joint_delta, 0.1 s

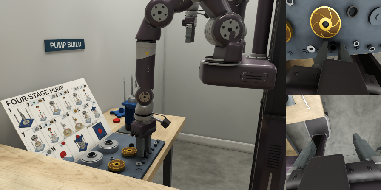R joints 25 -3 -3 134 0 51 -29, 286 -294 1156, 1 0 -100, 6 -100 0, 94. L joints 26 30 81 67 4 3 -44, 296 302 757, 0 0 -100, -24 -97 0, 28. Torso joints 776. Base. Camera -24 996 1180, 41 -88 -26, -91 -42 0

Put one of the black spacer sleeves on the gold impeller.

L500499500500500501500500
